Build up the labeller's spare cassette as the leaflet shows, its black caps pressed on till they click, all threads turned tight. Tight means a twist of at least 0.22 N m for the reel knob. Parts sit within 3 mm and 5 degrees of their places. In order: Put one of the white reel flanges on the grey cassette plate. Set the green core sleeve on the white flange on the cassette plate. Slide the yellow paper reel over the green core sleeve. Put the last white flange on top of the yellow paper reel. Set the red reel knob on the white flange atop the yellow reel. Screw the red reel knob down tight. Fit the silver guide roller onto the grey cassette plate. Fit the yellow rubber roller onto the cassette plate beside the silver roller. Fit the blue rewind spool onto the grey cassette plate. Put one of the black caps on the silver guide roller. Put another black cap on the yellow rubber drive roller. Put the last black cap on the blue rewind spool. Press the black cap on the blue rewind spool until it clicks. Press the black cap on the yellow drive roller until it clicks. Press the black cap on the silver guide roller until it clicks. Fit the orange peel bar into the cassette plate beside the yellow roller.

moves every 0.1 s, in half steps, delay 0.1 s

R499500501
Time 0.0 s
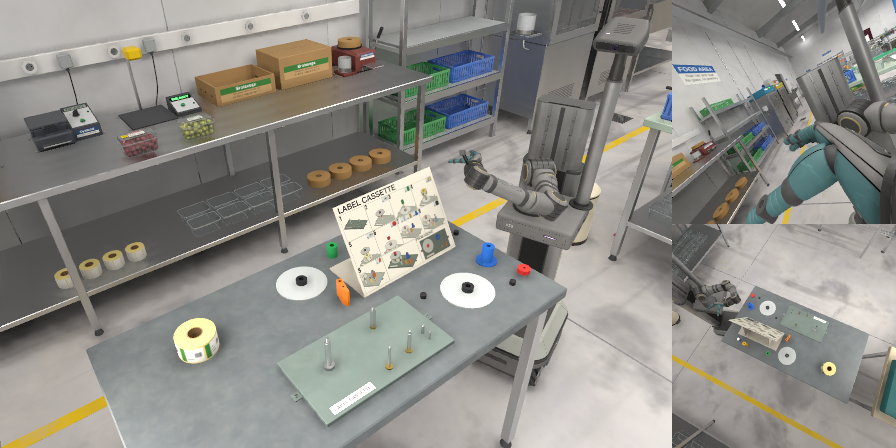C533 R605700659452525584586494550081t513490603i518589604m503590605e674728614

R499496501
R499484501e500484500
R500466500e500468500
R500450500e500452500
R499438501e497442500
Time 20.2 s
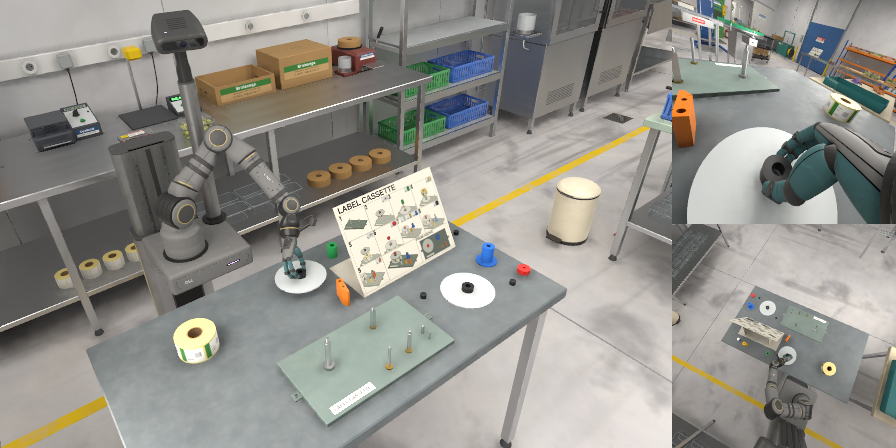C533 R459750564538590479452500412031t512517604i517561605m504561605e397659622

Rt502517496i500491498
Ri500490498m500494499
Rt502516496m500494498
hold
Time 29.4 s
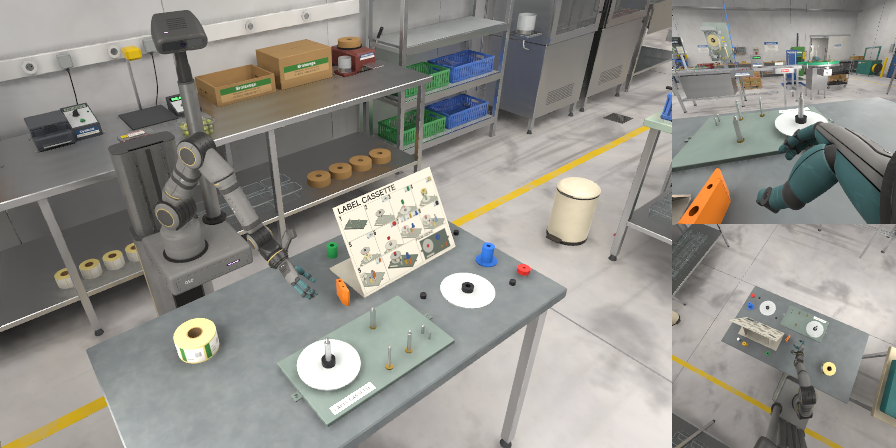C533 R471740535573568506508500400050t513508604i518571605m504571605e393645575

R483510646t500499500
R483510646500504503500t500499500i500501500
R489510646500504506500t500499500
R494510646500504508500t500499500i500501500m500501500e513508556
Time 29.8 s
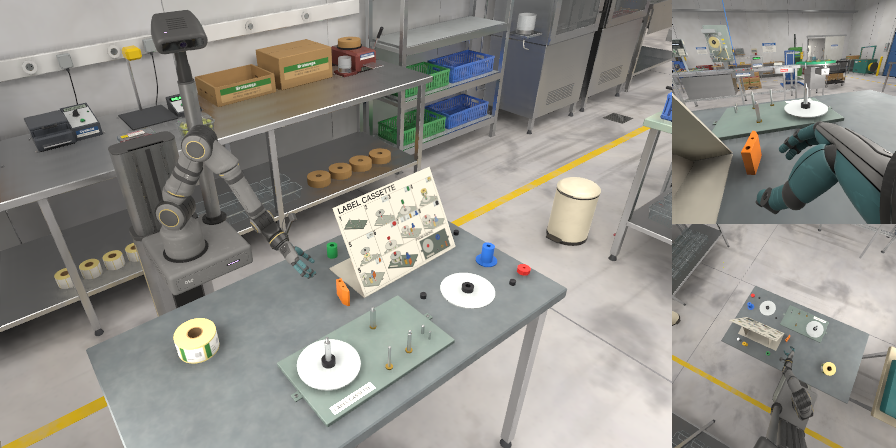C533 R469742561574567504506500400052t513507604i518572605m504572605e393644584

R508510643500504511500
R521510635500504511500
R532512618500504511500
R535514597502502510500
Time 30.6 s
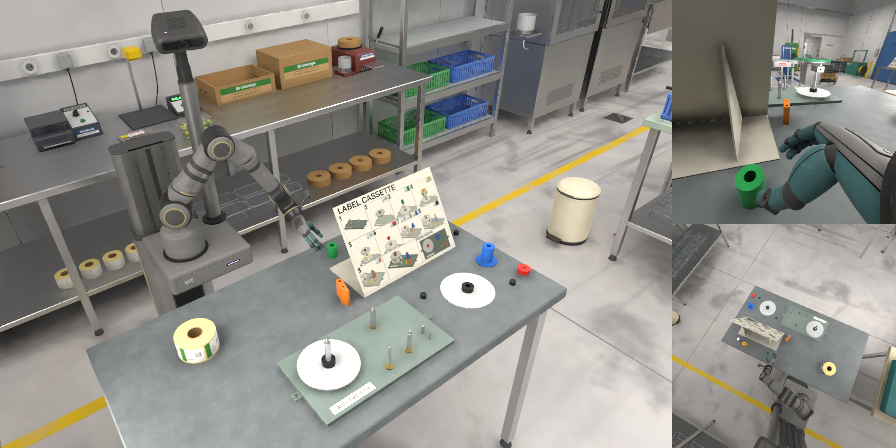C533 R475746600566575501502500400053t513507604i518572606m504572605e403651598

hold
hold
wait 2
R501498496
hold
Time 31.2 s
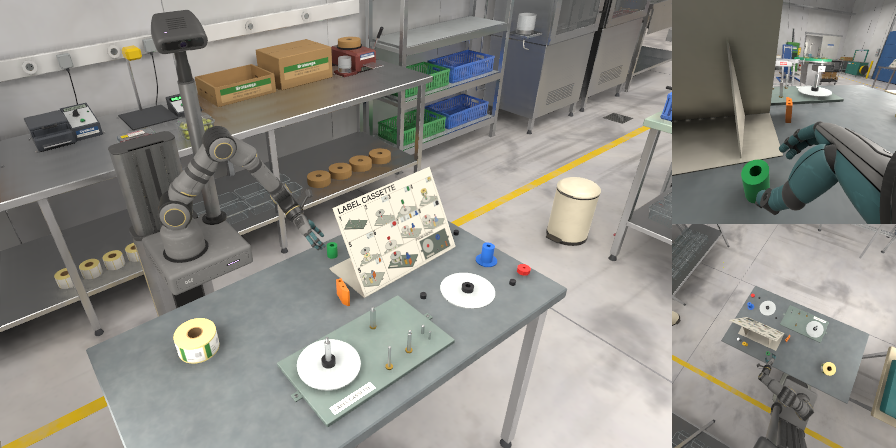C533 R476747601566575502503500400053t513507604i518572605m504572605e403652598

R500498494
hold
hold
R500500497
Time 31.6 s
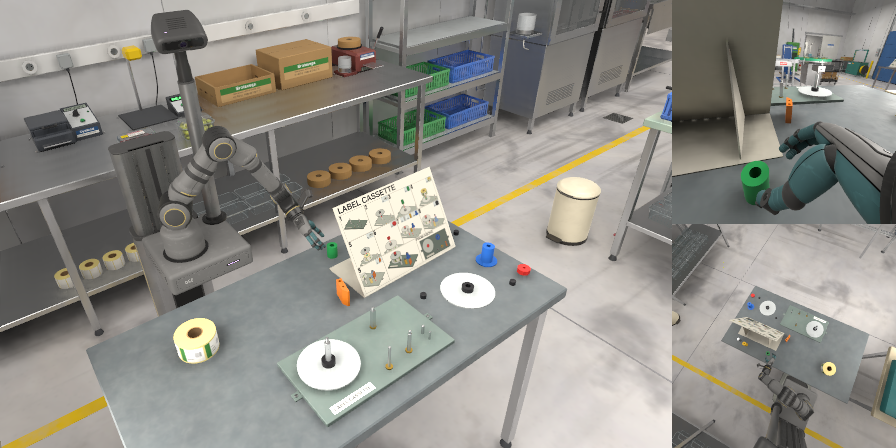C533 R476747601566575502503500400053t513507604i518572606m504572605e403652598

hold
R501502499
R504506498
R513514498
R521522498
R528530499
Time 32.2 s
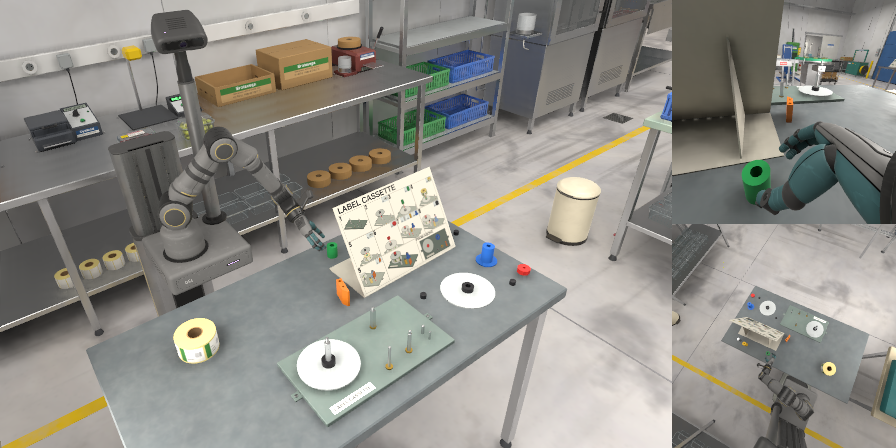C533 R477748601566575502503500400053t513507604i518572605m504572605e404653598

R530534501
R527530501
R520524499
R513514498
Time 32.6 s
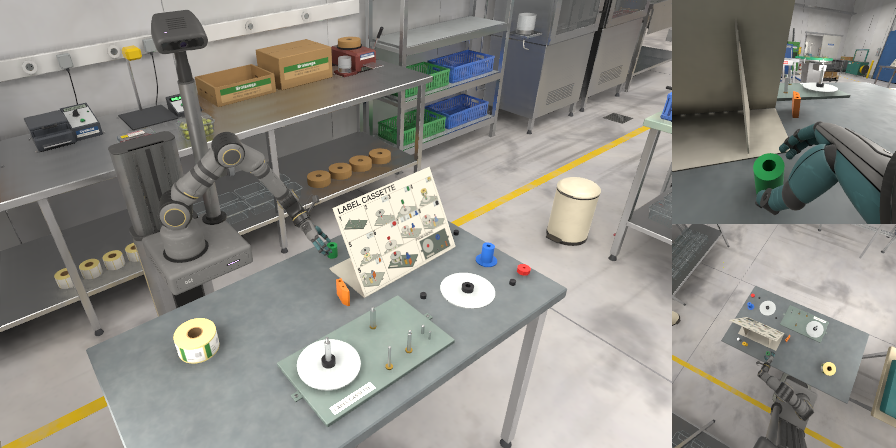C533 R482753601566575502503500400053t513507604i518572605m504572605e409658599

R506506497500500500500
hold
hold
Rt500506500i500495500m500495500
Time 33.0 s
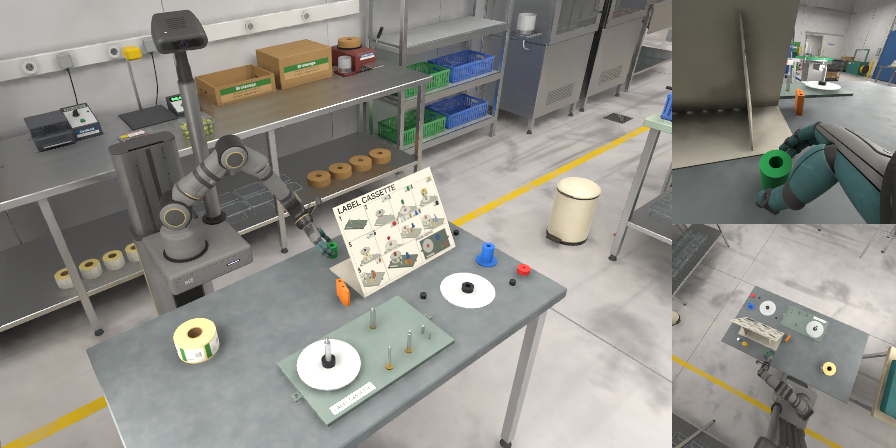C533 R484755601566575502503500400053t513507604i518572605m504572605e411660599

Rt500511500i500489500m500489500
Rt500512500i500489500m500488500
Rt500511500i500489500m500489500
Rt500503499i500497499m500499500
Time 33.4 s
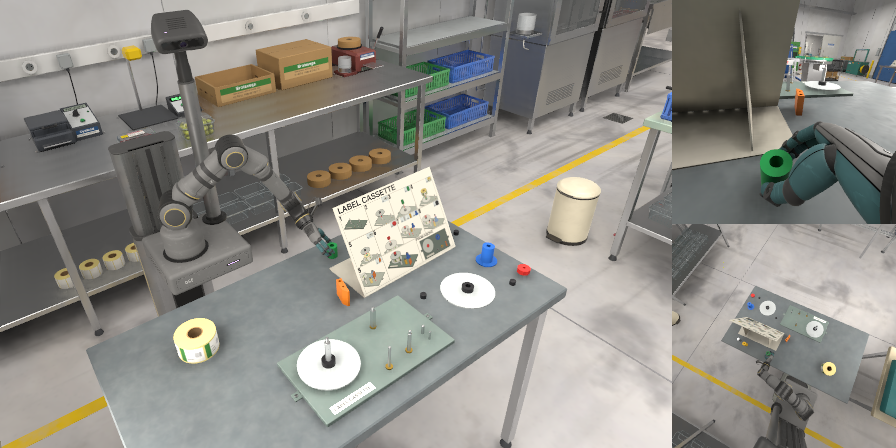C533 R484755601566575502503500400034t513516605i518563606m504562605e411660599

Rt501508498i499494498m500500499
Rt501515497i499491498m500498499
Rt501515497m500497499
R500494497t501516497i500489498m500495499
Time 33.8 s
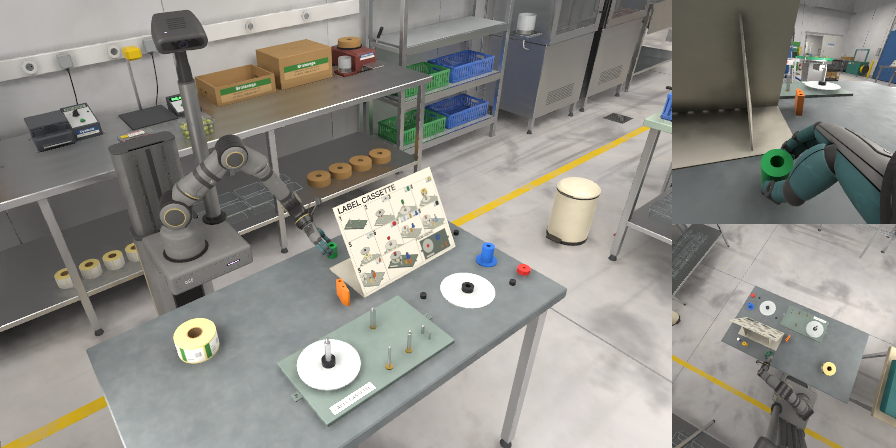C533 R484755601566575502503500400032t513517604i518562605m504562605e411660599

R500488497i500488498m500494499
R499472499
R499454499t501516496
R499444499
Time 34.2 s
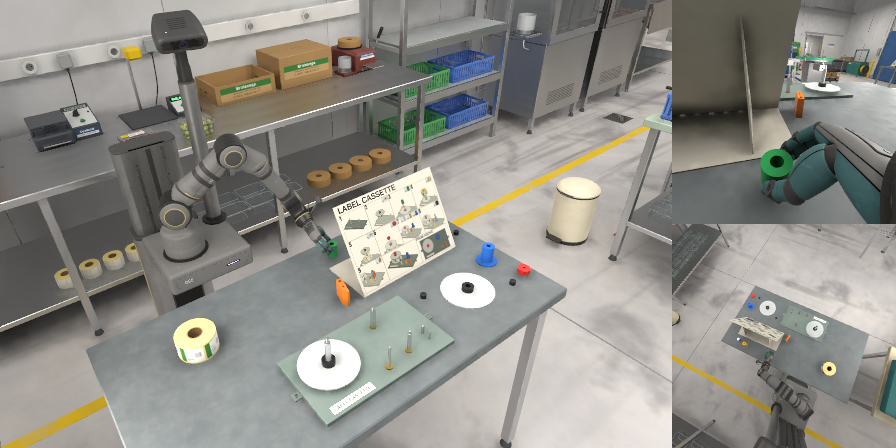C533 R484753601566575502503500400031t513518604i518561606m503561605e410658599

R500446497
R500462497
R500478497
R499492499
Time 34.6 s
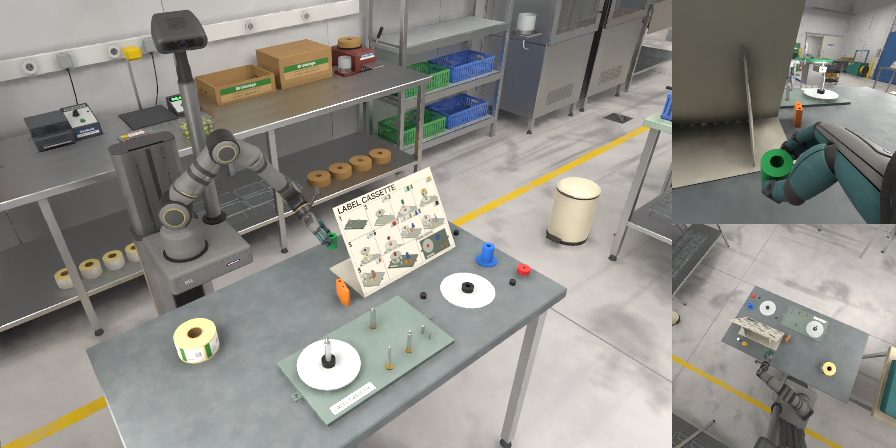C533 R484745601566575502503500400031t513518604i518561606m503561605e406654597

hold
hold
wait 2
R488496483
R475492468
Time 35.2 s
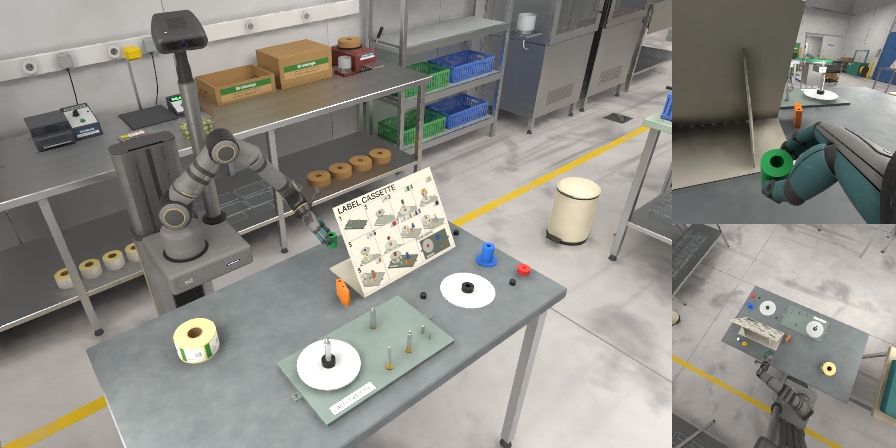C533 R484744601566575502503500400031t513518604i518561606m503561605e405653597

R452486441
R435480417500498503500
R431476393
R439474379500496503500
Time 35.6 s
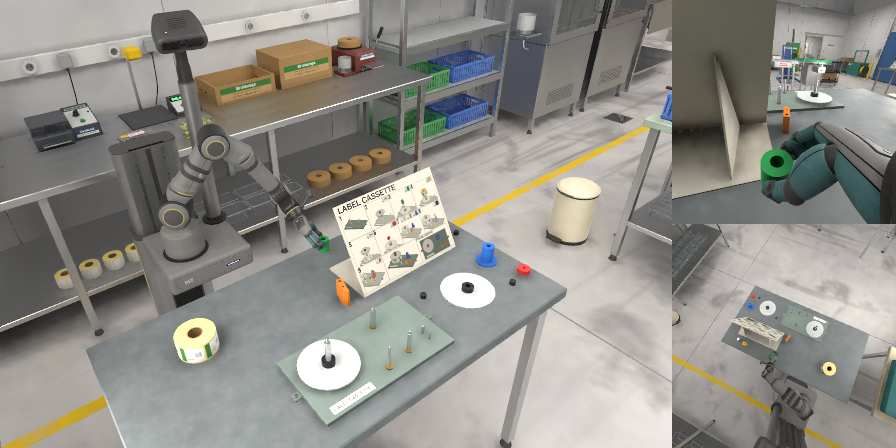C533 R475742591566575502504500400031t513518604i518561606m503561605e400648594

R460472368
R482470362500496500500
R500468357500496500500
R509468354500496503500
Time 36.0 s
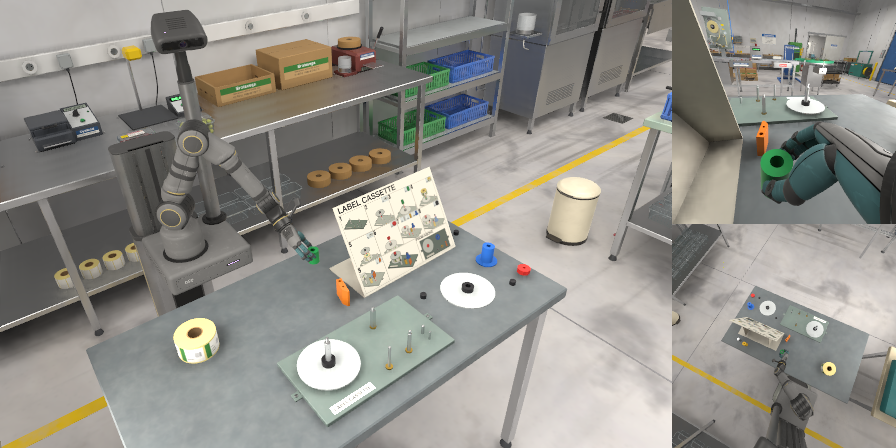C533 R469737568565576504506500400031t513518604i518561606m503561605e389641587

R510468353500496503500
R513466353499496501500
R513466353500496500500
R513466353500496500500
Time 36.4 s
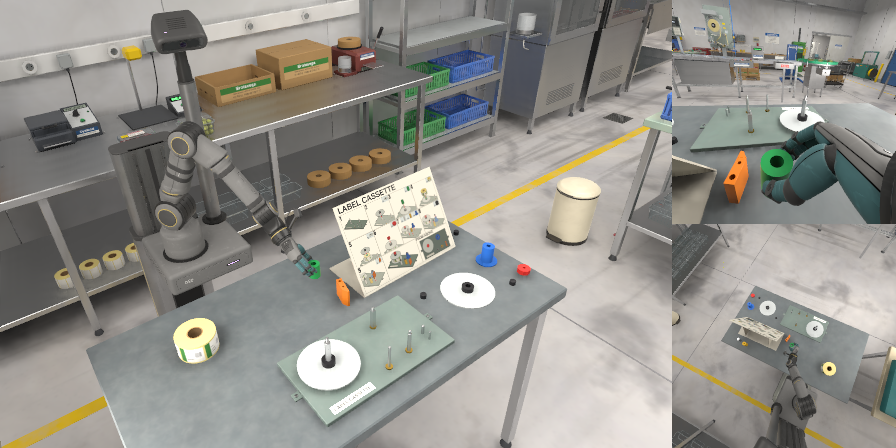C533 R471732543564576506509500400031t513518604i518561606m503561605e385640581

R513466353500496500500
R511468354499496501500
R513468353
R513468353499496501500
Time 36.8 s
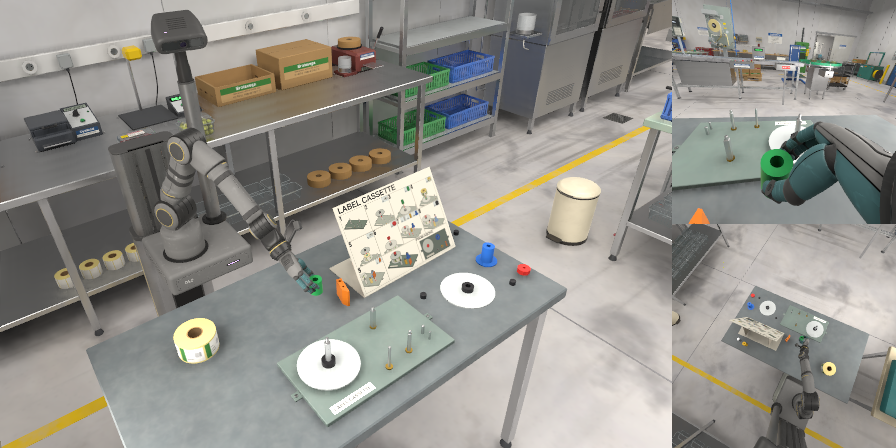C533 R474726518563577508511501401031t513518604i518561606m503561605e387642574

R514466354
R514468357500496500500
R519472364500496500500
R523482373
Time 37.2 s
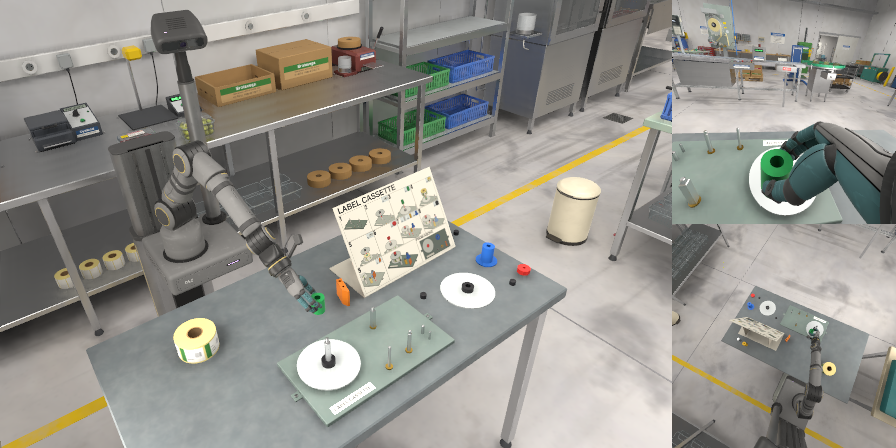C533 R476721493562578509514501401031t513518604i518561606m503561605e392647564

R527498396
R526514420499498499500
R520530450
R513538471
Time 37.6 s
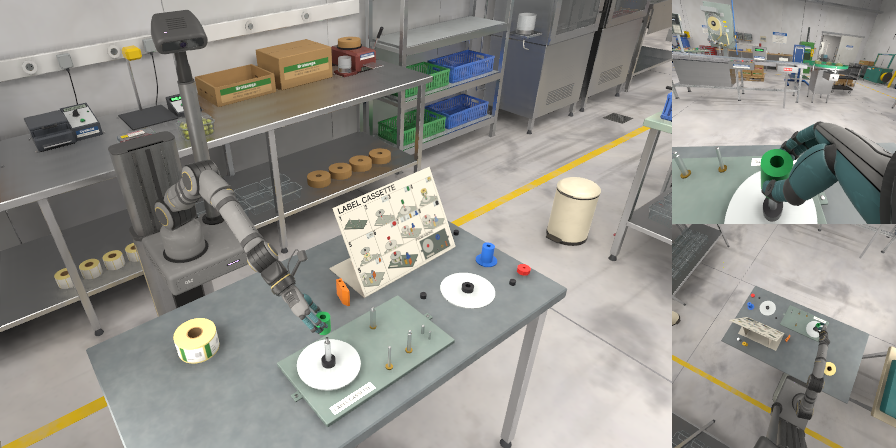C533 R481721476562578510515501401031t513518604i518561606m503561605e398657554

R505534489
R501526496
R500514500
hold
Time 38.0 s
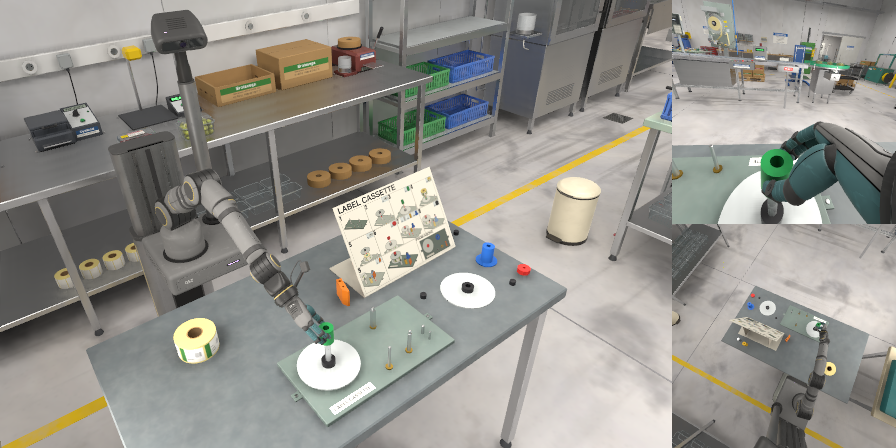C533 R482727473562578510516500401031t513518604i518561606m503561605e400662550

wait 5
R499498501
hold
hold
hold
R499502501
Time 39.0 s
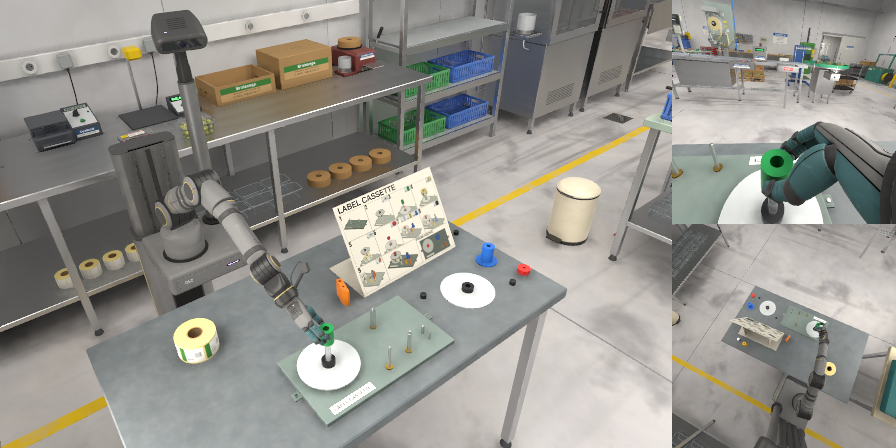C533 R482727474562577510515500401031t513518604i518561606m503561605e400662550

R499504501
R499510501
R499514499501500501500
R499520499
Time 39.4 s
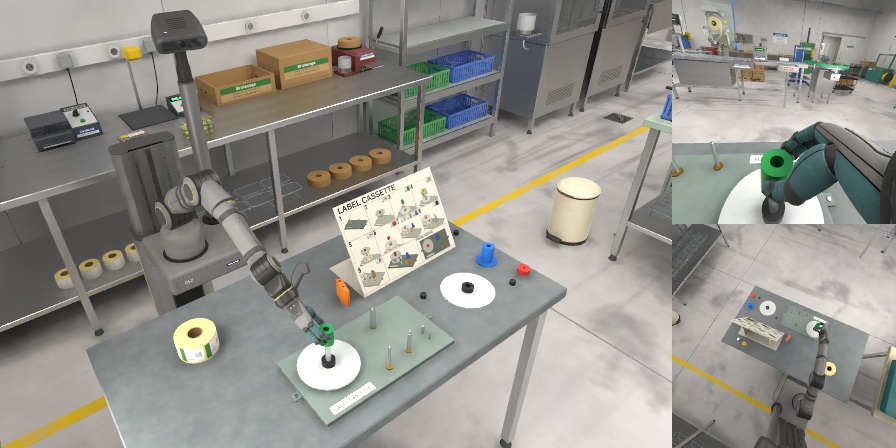C533 R482729474562578510515500401031t513518604i518561606m503561605e399662549

R500524500
R499532501
R497540500t502516496i499488497
R497548500
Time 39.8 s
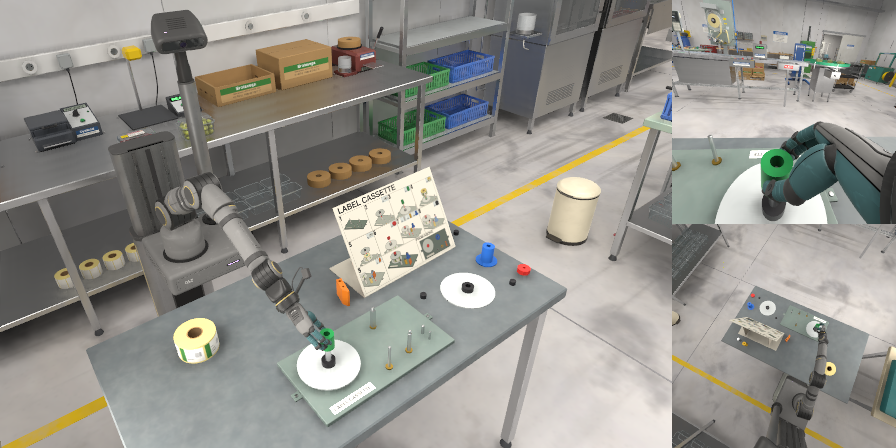C533 R482733474562578510515501401031t512518604i518561606m503561605e400664548

R500548500
R497544500
R497536500
R499526501
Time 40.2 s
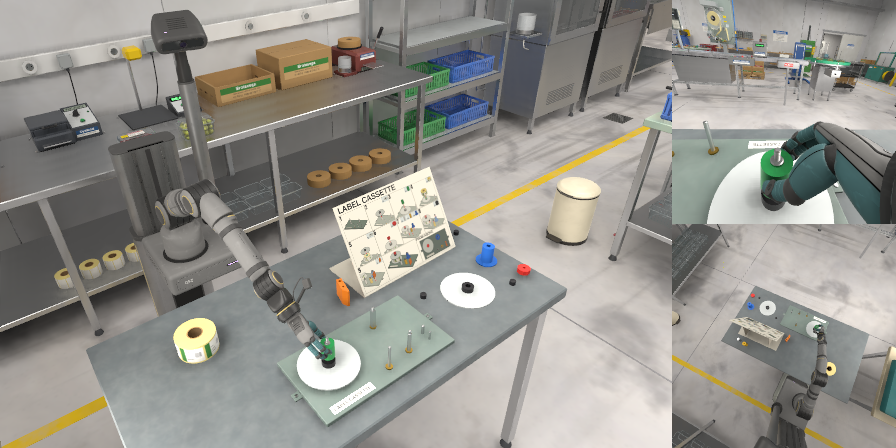C533 R482741474562578510515501401031t513518604i518561605m503561605e399667544

R500516500
hold
hold
hold
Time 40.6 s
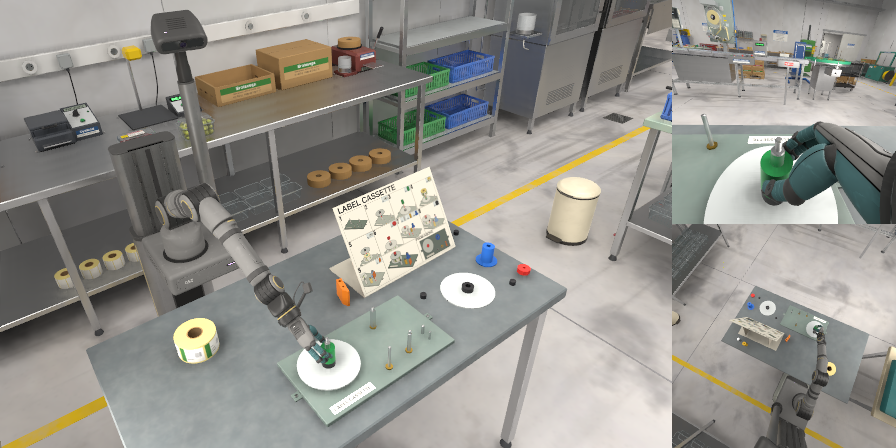C533 R482744474562578510515501401031t513518604i518561605m503561605e398670542

Rt501512498i499491498m500496499
R497500500t500504500i500497500m500499500
Rt500499500i500501500m500501500
Rt500499500i500501500m500502500
Rt500498500i500502500m500502500
Rt500498500i500502500m500502500
Rt500495500i500505500m500505500
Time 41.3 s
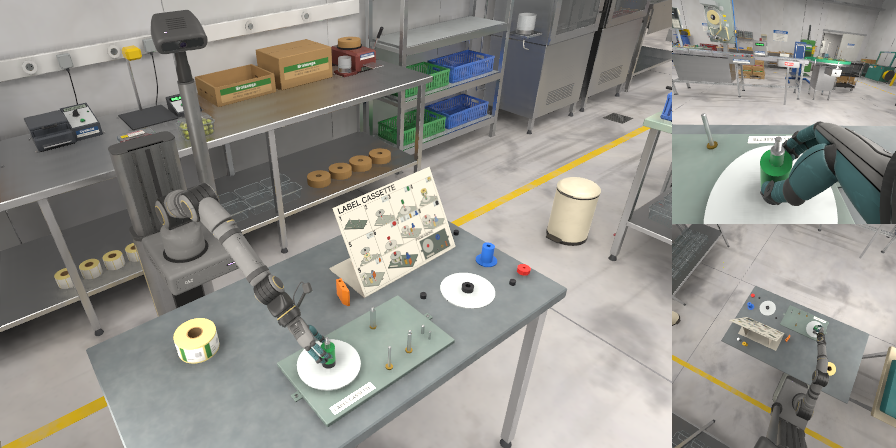C533 R482745474562578510516501401035t513516605i518564606m503563605e398669542

Rt500495500i500505500m500505500
Ri500503500m500504500
hold
hold
hold
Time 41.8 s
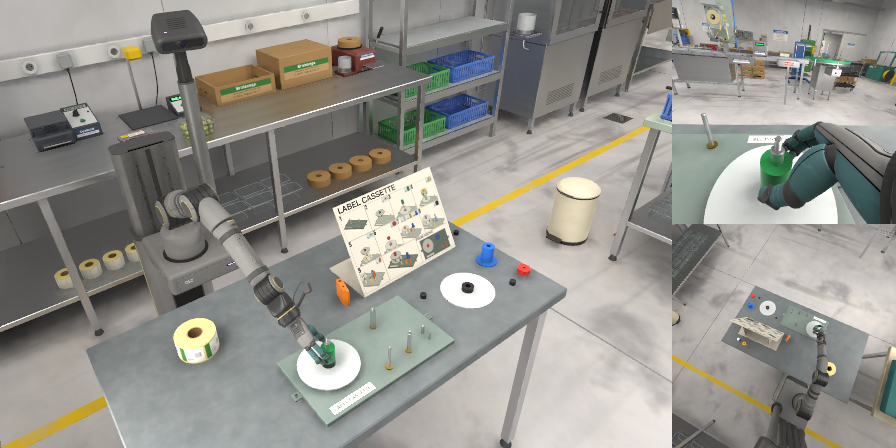C533 R482745474562578510516501401045t513511605i518569606m503568605e398669542

hold
R499498499
R499496499
R493492499
R487484499
R476472496
R469460495
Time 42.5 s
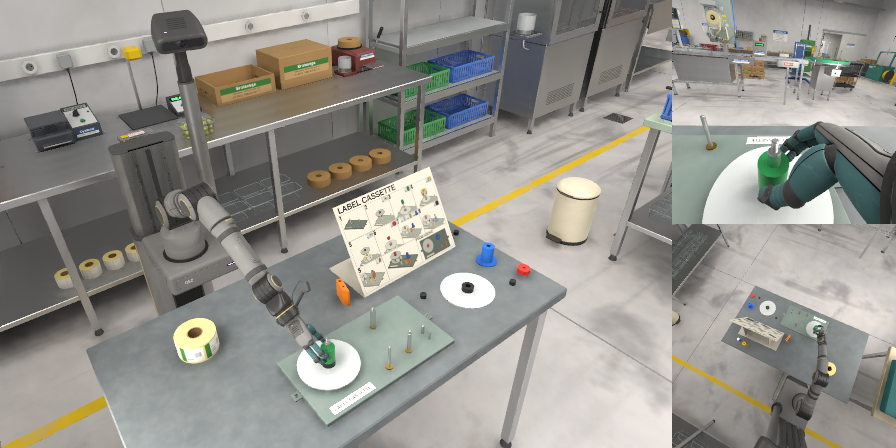C533 R480743474562578510515501401045t513511605i518569606m503568605e397669542

R469458495
R474466495
R483480498
hold
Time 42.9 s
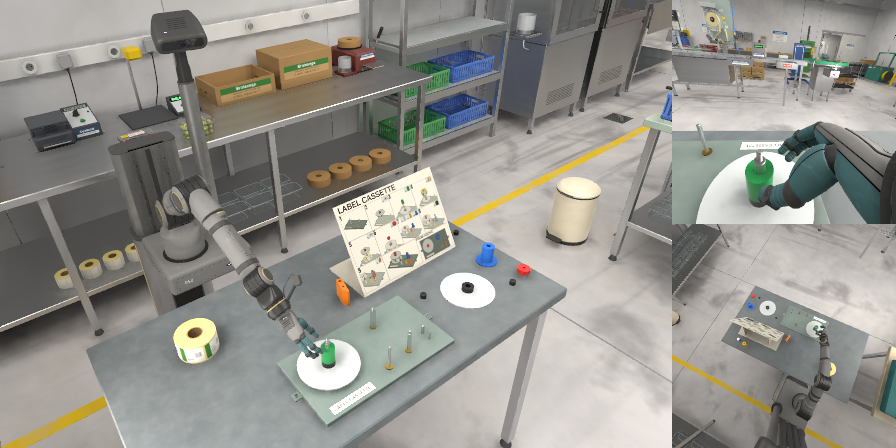C533 R476737473562578510515501401045t513511605i518569606m503568605e394663543

R496496499
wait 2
Rt500499500i500501500
Rt500495501i499506501m500492498
Rt500487500i497514500m501475483
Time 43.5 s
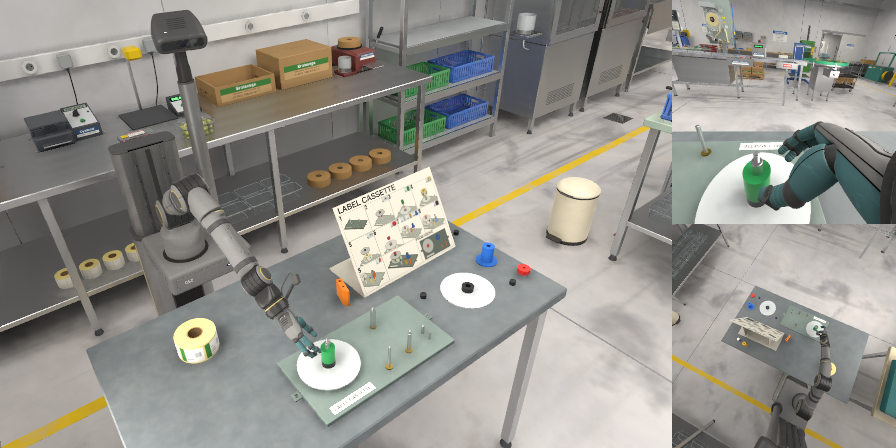C533 R475736473562578510516501401046t513510605i518569606m503568605e393663543

Rt500483499i496517499m502470466
Rt500484498i496514497m502478462
Rm501491477
hold
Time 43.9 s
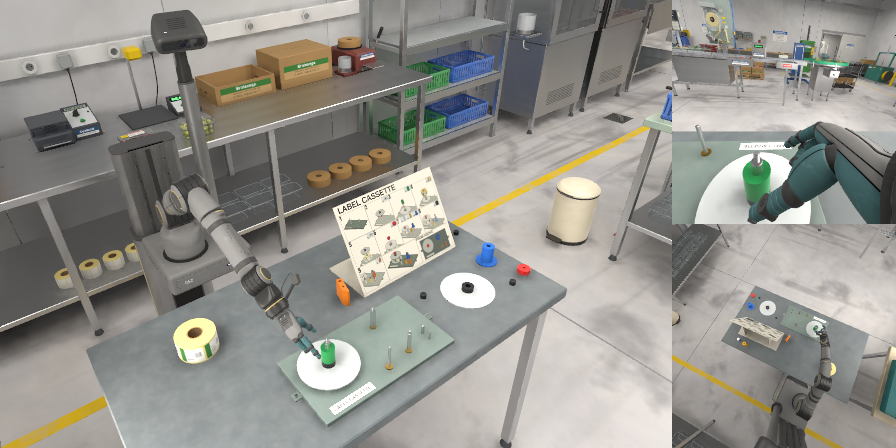C533 R475736473562578510516501401057t513492604i514587604m505537570e393663543

Rm500500495
hold
hold
hold
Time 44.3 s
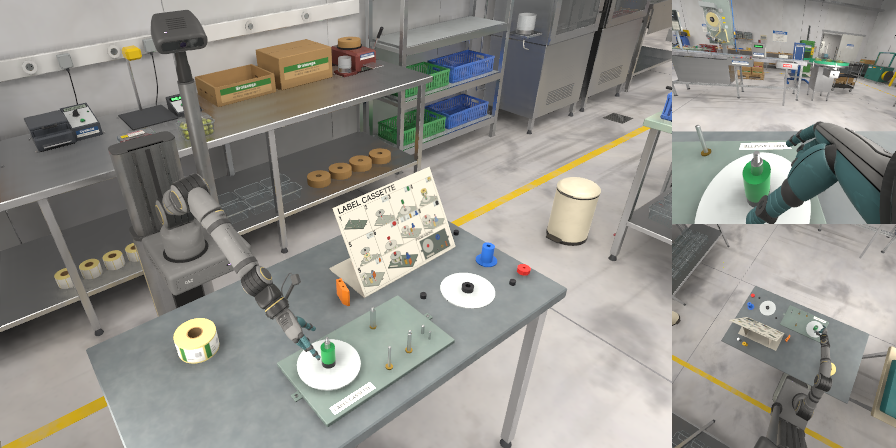C533 R475736473562578510516501401060t513490603i513589604m505537562e393663543

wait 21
R483500498502498507500t500501501i500499501
R465500497505498515500t500502501i500495502
R431502498508502527500t500505501
R400504501510508537500t500504501i500491502
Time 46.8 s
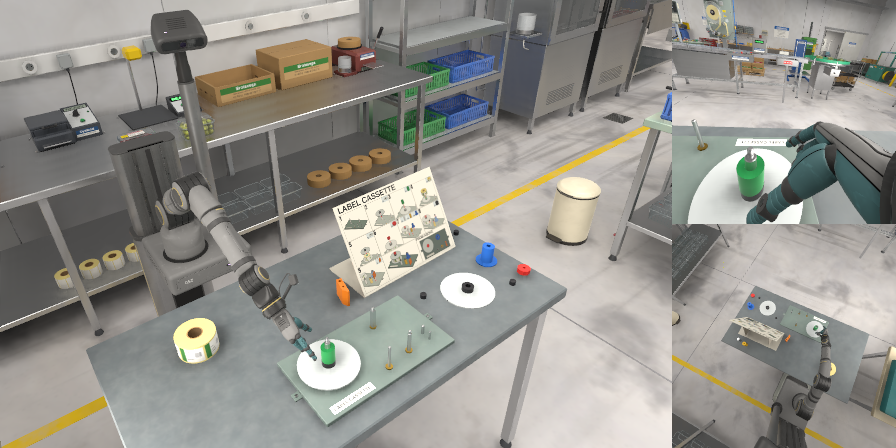C533 R471736473558581512516503401058t513491604i513587605m505537562e393662545

R376504509505520541500t500501500i500497500
R363506519503532541500t500505500i500497500
R362506532497544538500t500505500i500498499
R363508543493552537500t500505500i500496500
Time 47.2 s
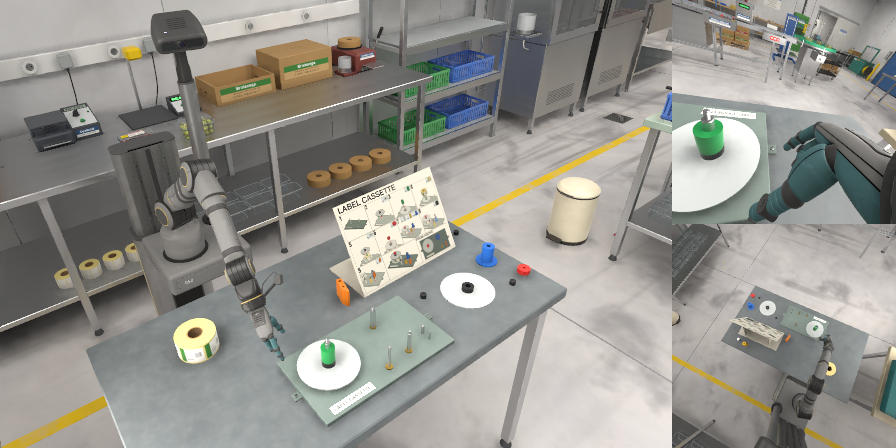C533 R450738475539592509502509400050t513496604i513581606m505537562e397655555

R367506556485558536500t500505500i500496500
R370506562483562536500t500505500i500496500
R377502569480564536500t500510501i500491501m500500498
R385500570480566536500t500504500i500496500m500500501
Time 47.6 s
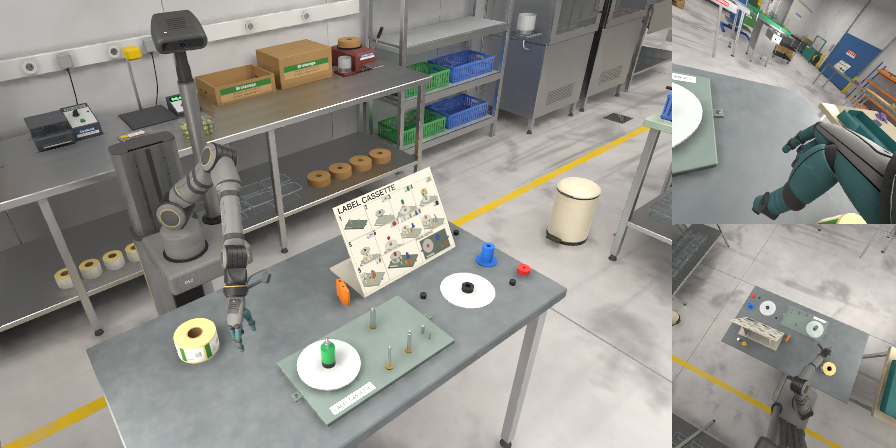C533 R427740484519598493468499405041t513502604i513575605m505537562e407654576

R392502571481564537500t500503500i500497500m500500501
R399510569483562536500t500506500i500494500m500500499
R408516565487556534500t500498500i499500500m500500501
R421520555490548531500t500499500i500502500m500500501
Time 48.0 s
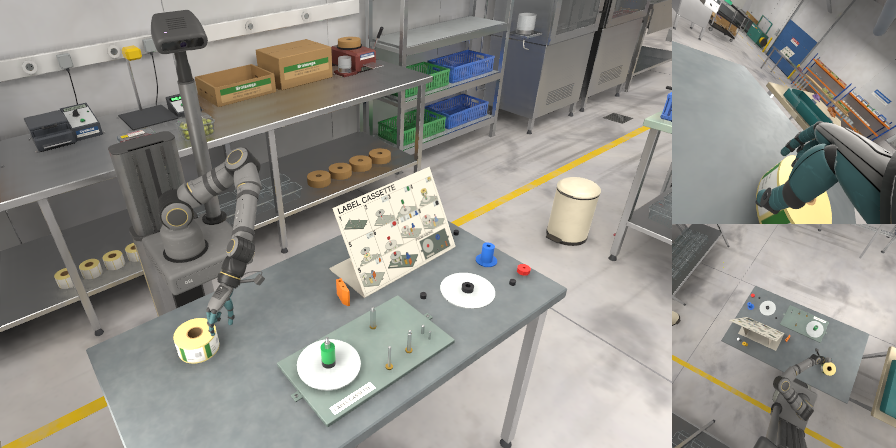C533 R408742496494598480438480424032t513509605i513569606m505537562e419670598

R440518540494536524500m500500501
R460514528496526518500
R478508515t500499500
hold
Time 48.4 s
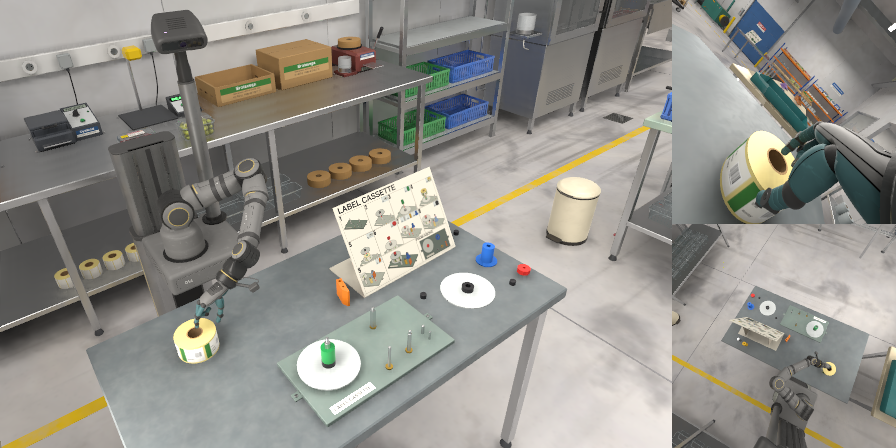C533 R398744503476595479427468440035t513506605i513572606m505537563e422683605

hold
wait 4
R500502497
hold
hold
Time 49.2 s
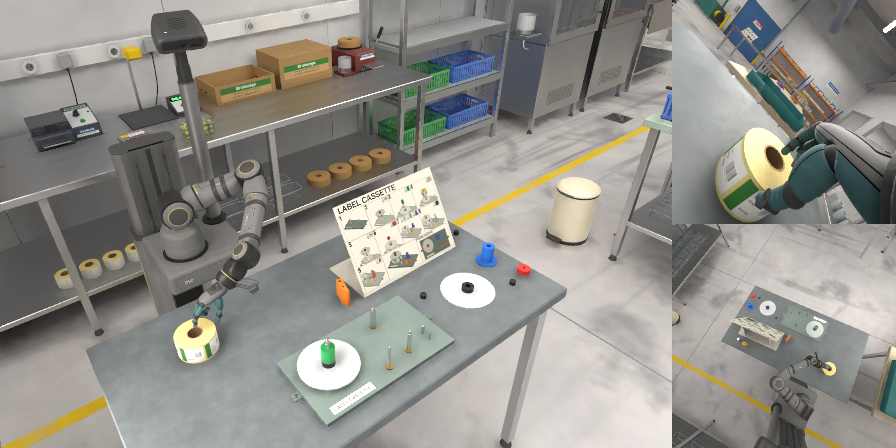C533 R397744504475595479426467441036t513506605i513572606m505537563e422684606

hold
R499506499
R499512499
R499522499
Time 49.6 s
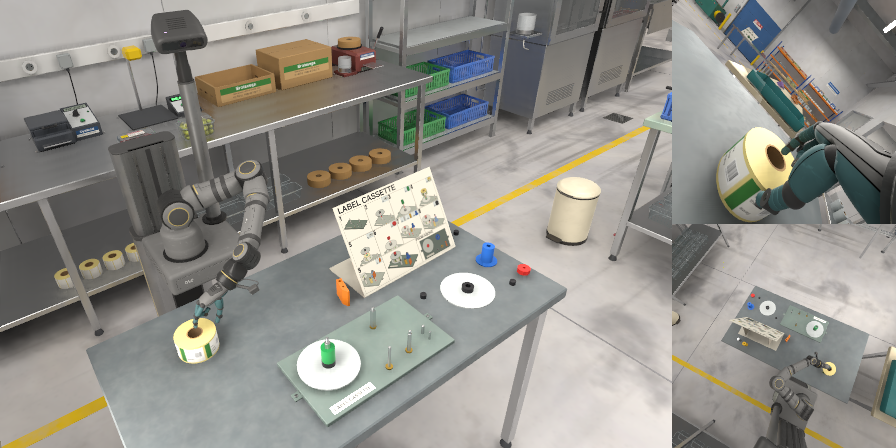C533 R397745504475595479426467441036t513506605i513572606m505537563e423685605

R500530500
R500528500
R499522499
R499514499
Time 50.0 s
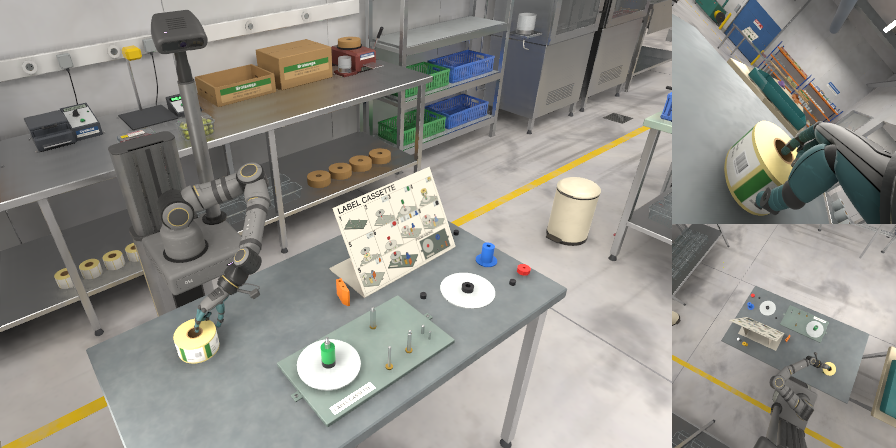C533 R397750504475595479427467441036t513506605i513572606m505537563e423687605

hold
hold
Rt500501500i500499500
Rt500507500i500494500
Rt500510500i500490500
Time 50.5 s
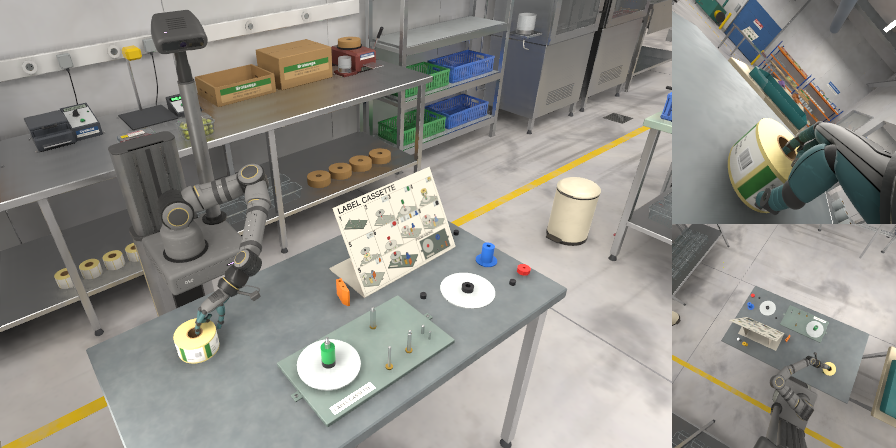C533 R397751504475595479426467441035t513506605i513572606m505537563e424688605

Rt500510500i500490500
Rt500510500i500489500
Rt500499499i500497499
Rt501512497i502485496m500500498
Rt502526492i503472490m500500497
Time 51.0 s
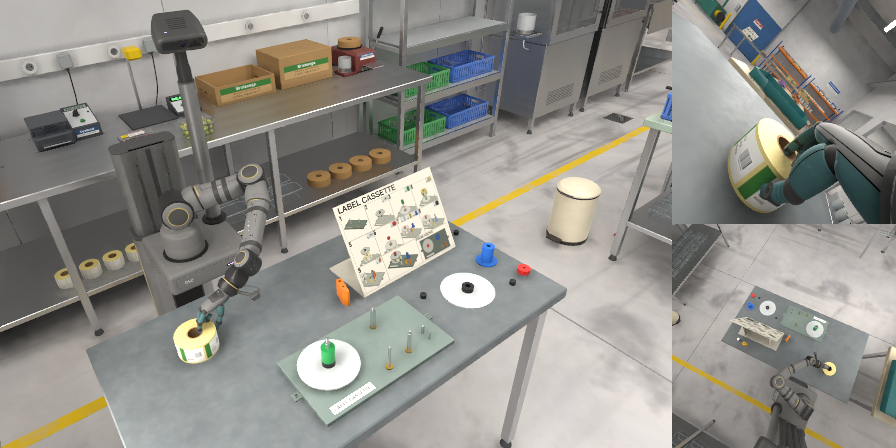C533 R397751504475595479426467441024t513513605i513563606m505537563e424688605

R500498497t504536487i505465485
R500490497m500500497
R500480497t504537486i507464484m500500497
R499460499
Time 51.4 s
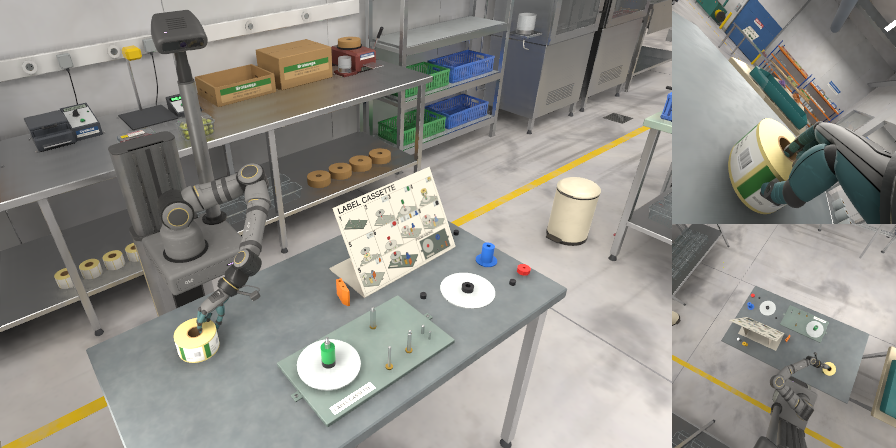C533 R397751504475595480426468440021t513515604i512560605m505537559e424687604

R497444500m500500497
R499440501
R500450500
R499468499m500500498
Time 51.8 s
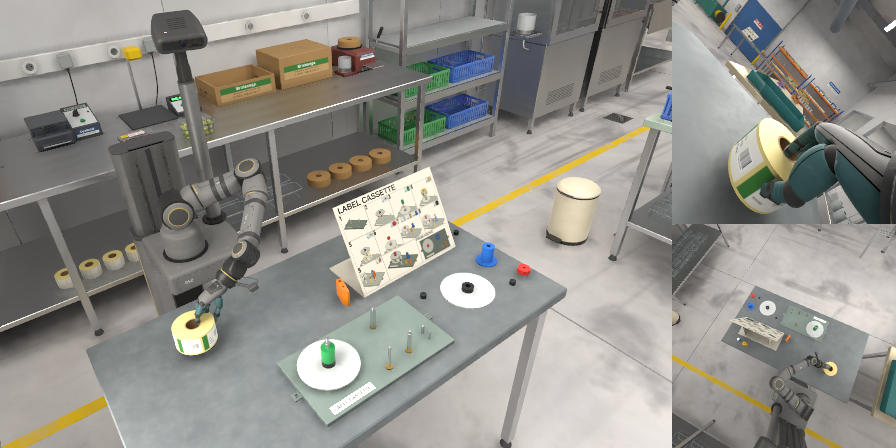C533 R397742504476595479426468440021t513515604i512560605m505537556e422683606

hold
hold
Rt502537486m500501498
hold
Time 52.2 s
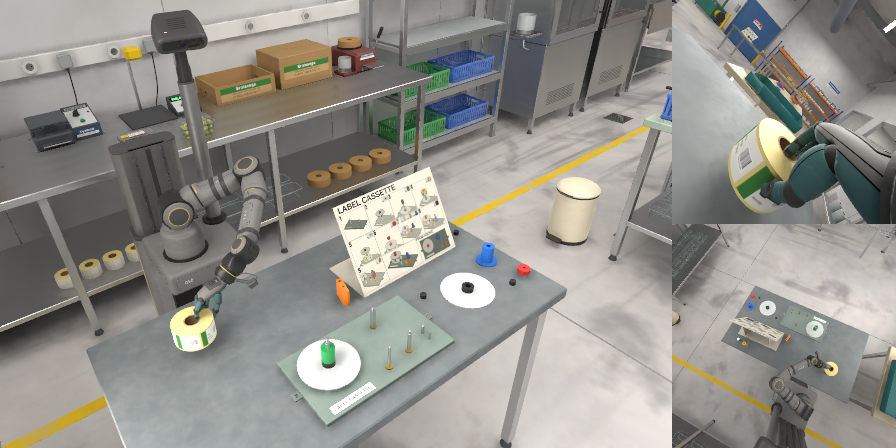C533 R397740504475595480426468440021t513515604i512560605m505537554e421682606

R501496499
R511492497500496500500
R525486494500488500500
R548478487500478500500
